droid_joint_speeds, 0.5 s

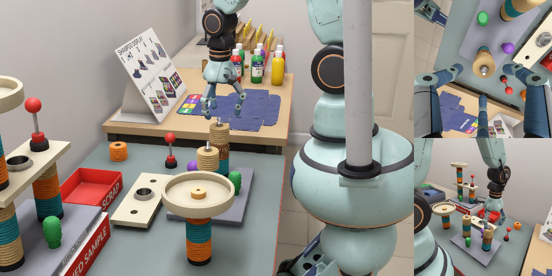R joints 11 7 136 3 30 -22, 303 -63 230, 0 0 -100, 99 15 0, 81, tips 0 -49 147, 42 24 146, -42 24 146. Torso joints 281. Base. Camera -96 1153 706, 31 -86 -40, -94 -34 0

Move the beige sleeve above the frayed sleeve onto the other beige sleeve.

[-0.03, 0.18, 0.05, 0.01, -0.23, 0.01, 0.42, 0.000, 0.000, 0.000, 0.000, 0.000, 0.000, 0.000, 0.000, 0.000, 0.000, 0.000, 0.000, 0.000]
